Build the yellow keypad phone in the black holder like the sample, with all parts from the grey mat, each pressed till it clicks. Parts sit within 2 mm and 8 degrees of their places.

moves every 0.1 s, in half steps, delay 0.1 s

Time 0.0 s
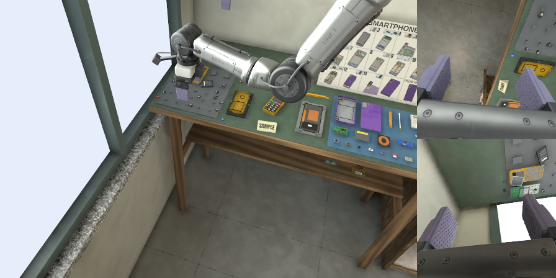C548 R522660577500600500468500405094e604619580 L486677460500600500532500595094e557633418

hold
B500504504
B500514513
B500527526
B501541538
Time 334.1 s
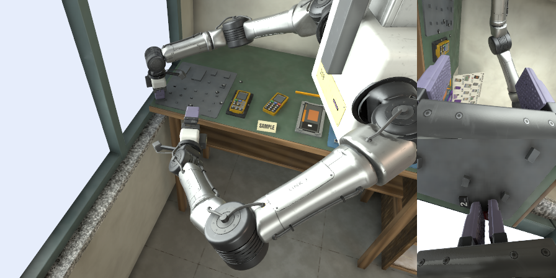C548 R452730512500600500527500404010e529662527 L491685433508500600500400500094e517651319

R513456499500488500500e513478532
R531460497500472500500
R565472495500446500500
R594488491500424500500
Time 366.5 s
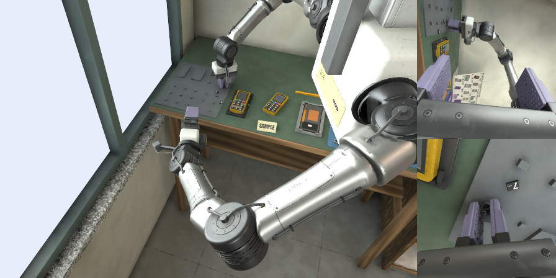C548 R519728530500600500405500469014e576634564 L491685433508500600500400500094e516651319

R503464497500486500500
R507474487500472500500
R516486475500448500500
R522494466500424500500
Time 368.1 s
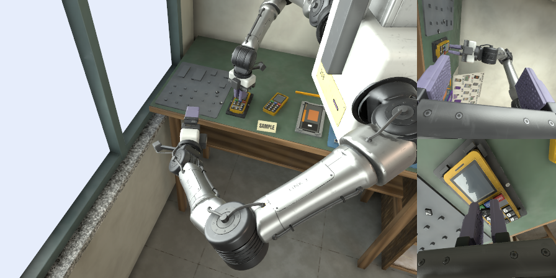C548 R535721503500600500579500438014e575636563 L491685433508500600500400500094e517651319

R512512482500458498500
R506514493500480500500
R500510498
hold
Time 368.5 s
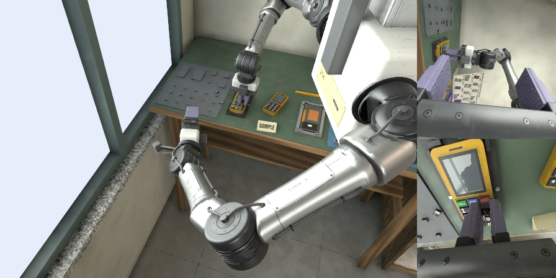C548 R538723499500600500595500468014e574640562 L491685433508500600500400500094e517651319

hold
hold
R500506500
R500510500
R500510498
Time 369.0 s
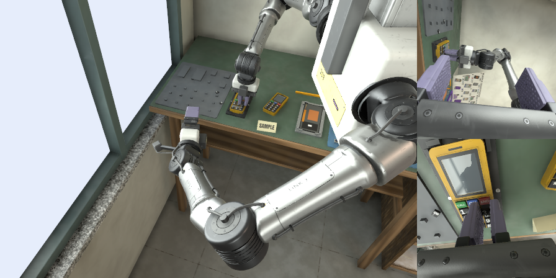C548 R538724499500600500595500468014e573640562 L491685433508500600501400500094e517651319

R500504500500498500500
hold
R500502500500500500515
hold
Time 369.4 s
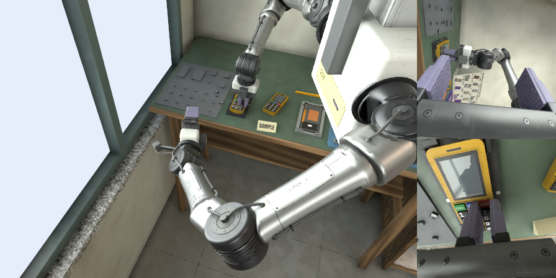C548 R538726499500600500595500469014e573641562 L491685433508500600500400500094e517651319

hold
hold
R498500501500500500495
hold
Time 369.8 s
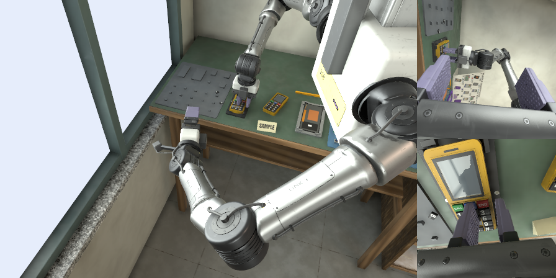C548 R538726498500600500595500468029e573641562 L491685433508500600500400500094e517651319

hold
hold
hold
hold
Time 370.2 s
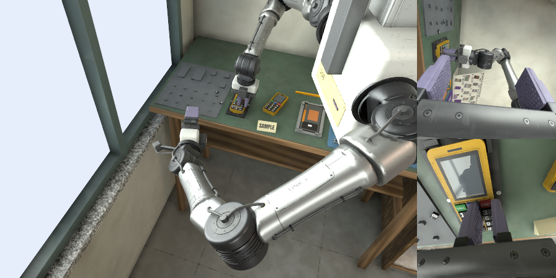C548 R538726499500600500595500468017e573641562 L491685433508500600500400500094e517651319

hold
R500494500
R500490500
R489490502
R481498504
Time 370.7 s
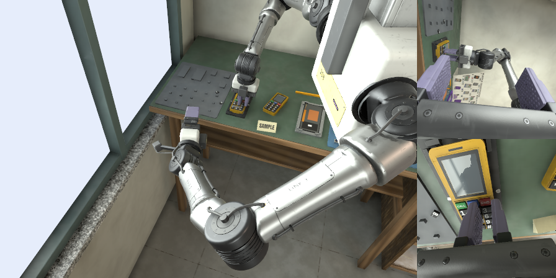C548 R538724499500600500595500468017e573641562 L491685433508500600500400500094e517651319

R483504502
R494510501
R500514500
R502514500
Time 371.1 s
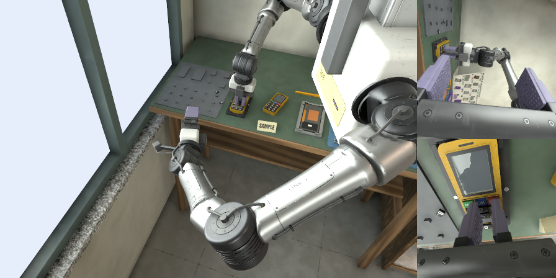C548 R535725499500600500595500468017e573641561 L491685433508500600500400500094e517651319

R500512500
hold
hold
R500494500
R500478502500502500500
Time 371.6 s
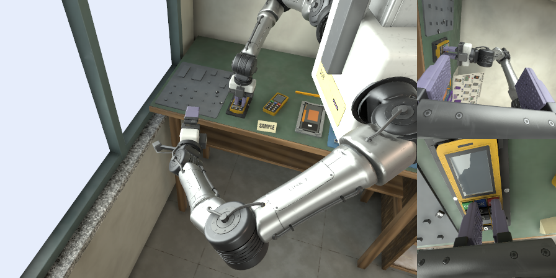C548 R535726499500600500595500468017e572642561 L491685434508500600500400500094e517651319

R491476510500510500500
R480486522500520500500
R460496538500540500500
R444498555500560500500
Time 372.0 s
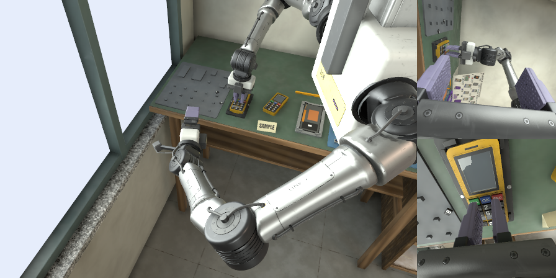C548 R533722501500600500592500462017e573639562 L491685434508500600500400500094e516651319

R430498570502574499500
R427500574502576499500
R438506562500566500500
R452510546500550500500
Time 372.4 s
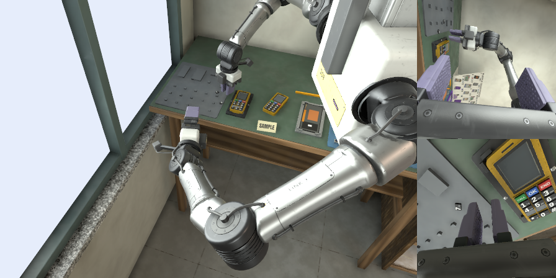C548 R520722515501600501564500423017e573636563 L491685434508500600501400500094e517651319

R473512527500530500500
R489512512
R497510503502502500500
hold
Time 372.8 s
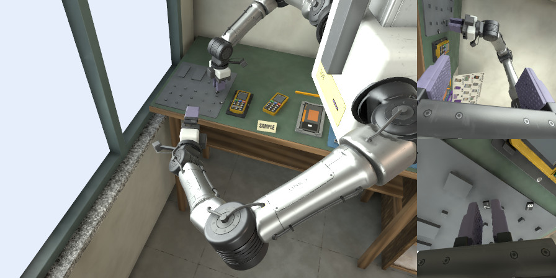C548 R514724521501600500543499410017e571638562 L491685433508500600501400500094e517651319

R500500500500500500500
hold
hold
R502510500500500502500
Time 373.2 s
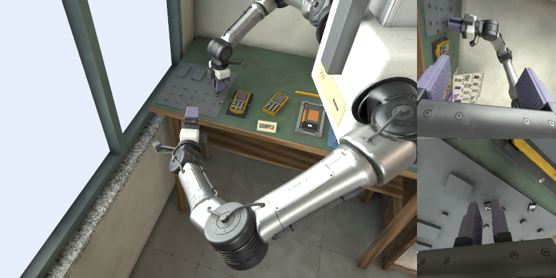C548 R513725522501600500542500409017e571638562 L491685433508500600500400500094e517651319

R504520501499498504500
R506522501
R504518501
R500514500
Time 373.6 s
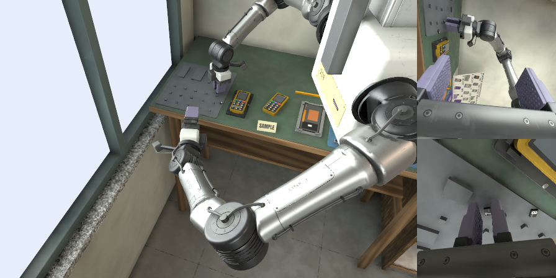C548 R514728522500600500543500410017e572639562 L491685433508500600500400500094e517651319

R498508500
R500504500
hold
R500500500500500500491
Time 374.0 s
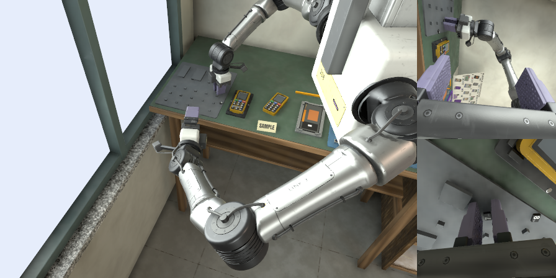C548 R514730522500600500543500410017e571640562 L491685433508500600500400500094e517651319

hold
hold
hold
hold
hold
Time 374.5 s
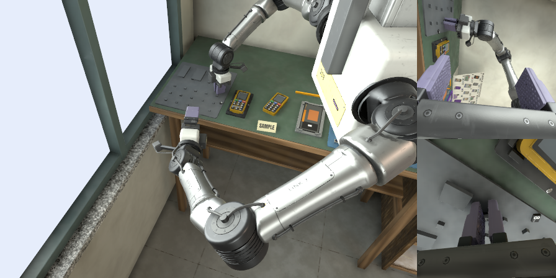C548 R514730522500600500543500410010e571640562 L491685433508500600500400500094e517651319

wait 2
R500482500
R502466499500502500500
R506460491500510500500
R516468475500520500500
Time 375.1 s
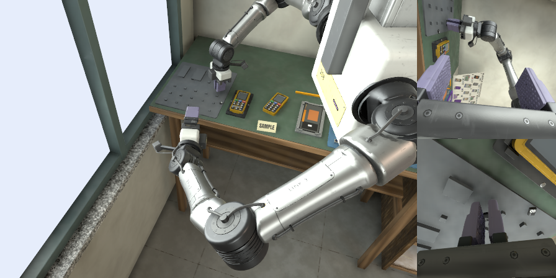C548 R514725522500600500542500409010e572638562 L491685433508500600501400500094e517651319

R530478450500538500500
R543490428500556500500
R553498414499568498500e492526492
R554500410498572500500
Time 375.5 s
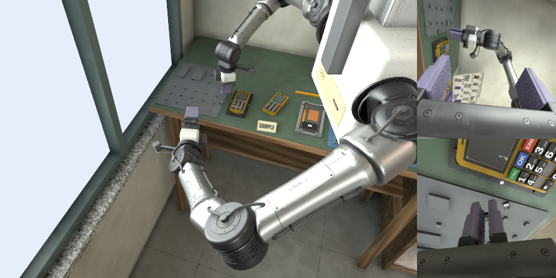C548 R521721510500600500512500401010e573638562 L491685433508500600500400500094e517651319

R547504423500564500500
R538510441500550500500
R522512466500530500500
R508512483
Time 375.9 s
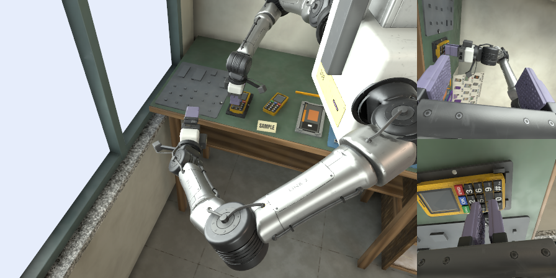C548 R530722495500600500471500404010e571646560 L491685433508500600500400500094e516651319

R501508496500504498500
hold
hold
R500506502
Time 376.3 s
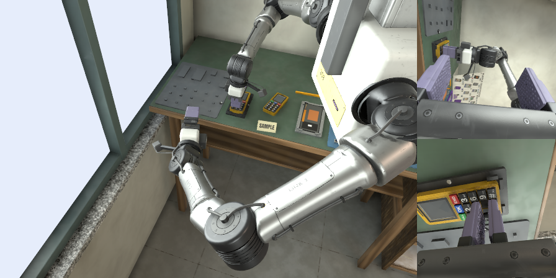C548 R531724494500600500468500405010e571648559 L491685433508500600501400500094e516651319

R500510502
R500510500
R500506500
hold
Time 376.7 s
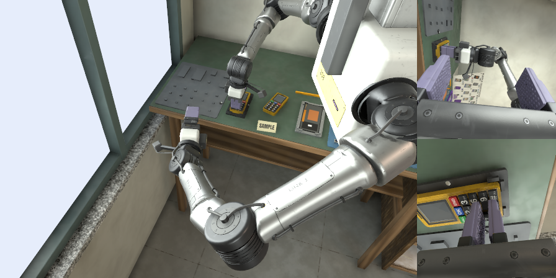C548 R530725494500600500468501405010e571649559 L491685433508500600500400500094e516651319

R500500500498500501503
hold
R500500502500500500500
hold
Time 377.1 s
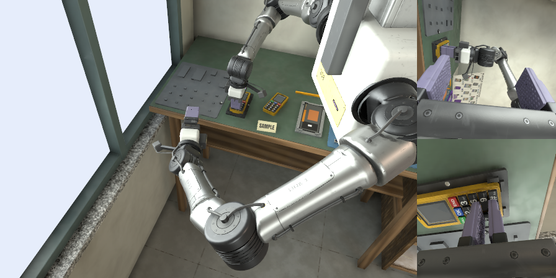C548 R531725494500600499468499405012e571649559 L491685433508500600500400500094e516651319

R500502500
hold
hold
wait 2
R500494500
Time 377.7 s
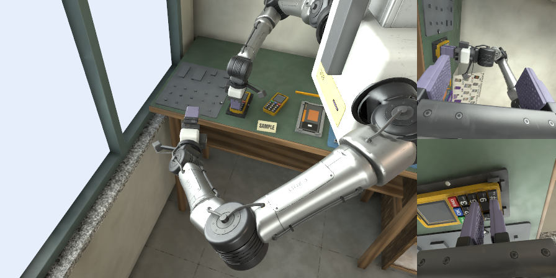C548 R530726494500600500468500405013e571649559 L491685433508500600501400500094e516651319

R500490502
R493490513
R487496522
R490504518
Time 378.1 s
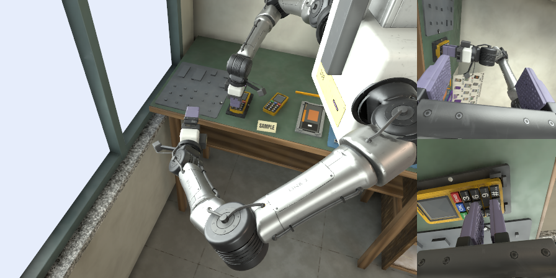C548 R530724496500600500468500405013e571648559 L491685433508500600500400500094e516651319

R496510507
R500514500
R500514500
hold
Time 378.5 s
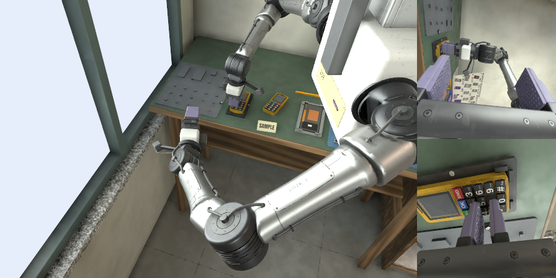C548 R529726498500600500468500405013e571647560 L491685433508500600500400500094e516651319

R500510500
hold
hold
R500494500
R500480500500502500510
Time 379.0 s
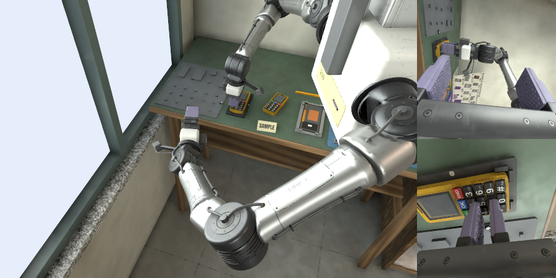C548 R529726498500600500468500405013e571647559 L491685434508500600500400500094e516651319

R493480503500510500500
R487490505500524500500
R477500511500546500500
R468500515500568500500
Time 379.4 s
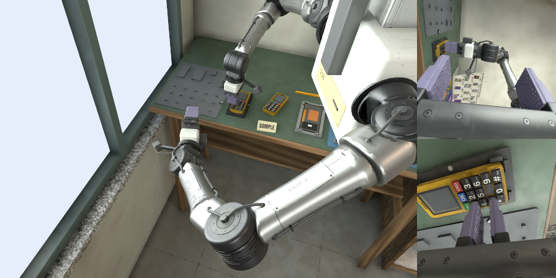C548 R527723498500600500457500410018e571646560 L491685434508500600500400500094e516651319

R459500519500582500500
R457500519500586500500
R463504516500574500500
R473506512500558500500
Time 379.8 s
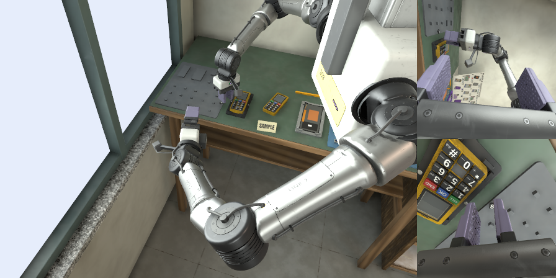C548 R519723502500600500414500449023e571648559 L491685433508500600501400500094e516651319

R484508507502534500500
R491510502502516500500
hold
hold
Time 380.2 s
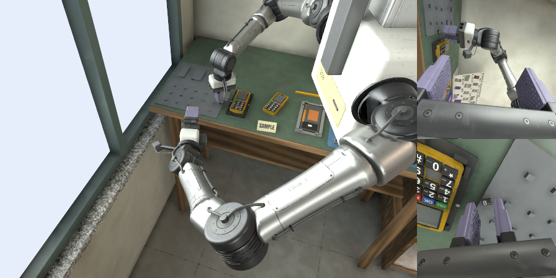C548 R515725504500600500405500469023e570650558 L491685433508500600500400500094e516651319

hold
R502510500
R502520500500502500500
R500522500
R498518500
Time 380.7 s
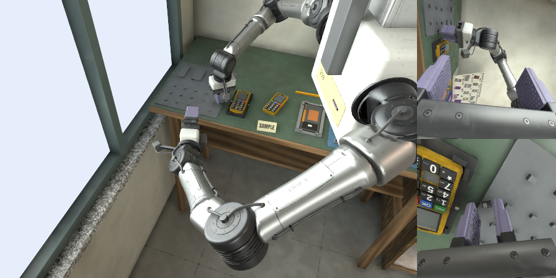C548 R516727504500600500405500469023e570651557 L491685433508500600500400500094e516651319

R498512500
R500508500
hold
hold
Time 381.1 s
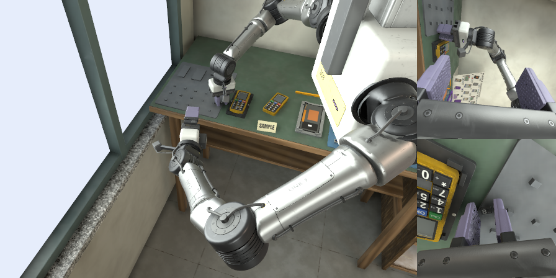C548 R516730504500600500405500470023e570653557 L491685433508500600500400500094e516651319

R500500500500500502487
hold
R500500500500500500500
hold
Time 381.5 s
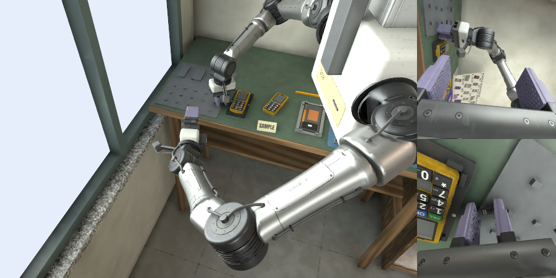C548 R516730504500600500405500470019e570653557 L491685433508500600500400500094e516651319

hold
hold
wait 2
R500482500e497484505
R500466500500498500500
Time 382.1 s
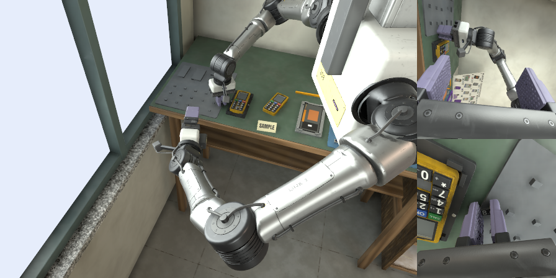C548 R516730504500600500405500470014e570653557 L491685433508500600500400500094e516651319

R502462500500488500500
R507470497500472500500
R514482491500446500500
R519492490500424500500
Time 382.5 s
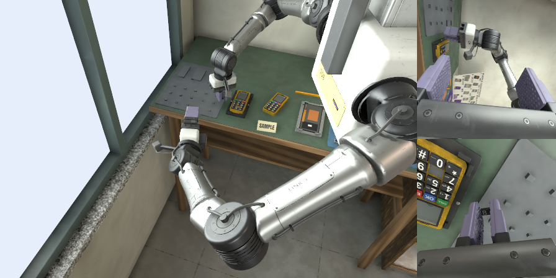C548 R516723503500600500408500460014e570648559 L491685434508500600500400500094e517651319

R521498488500410500500
R522500487500404500500
R522500487500400500500
R524500487500400498500
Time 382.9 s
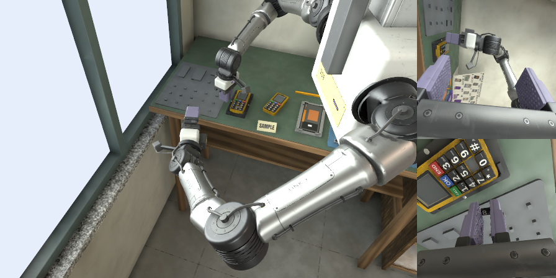C548 R520722501499600500448500415014e570646559 L491685434508500600500400500094e517651319

R524500487500400498500
R522500487500400500500
R522500487500400500500
R523500489500400500500
